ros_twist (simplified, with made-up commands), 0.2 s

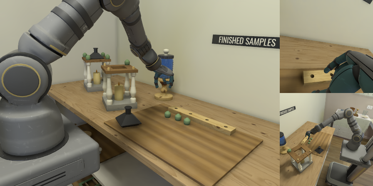R 604 99 963, 23 28 -93, 78 -62 0, 28, tips 13 12 105, 13 67 106, 6 37 62. Base. Camera -38 -480 1199, 63 72 -30, 76 -65 2

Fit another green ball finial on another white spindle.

twist: {linear: {x: -0.035, y: -0.129, z: -0.157}, angular: {x: -0.05, y: 0.03, z: -0.03}}
gripper: {position: 0.028}
thumb: {thumb_x: 0.000, thumb_y: 0.000, thumb_z: 0.000}
index: {index_x: 0.000, index_y: 0.000, index_z: 0.000}
middle: {middle_x: 0.000, middle_y: 0.000, middle_z: 0.000}
cmd_vel: {linear: {x: 0.000, y: 0.000}, angular: {z: 0.00}}
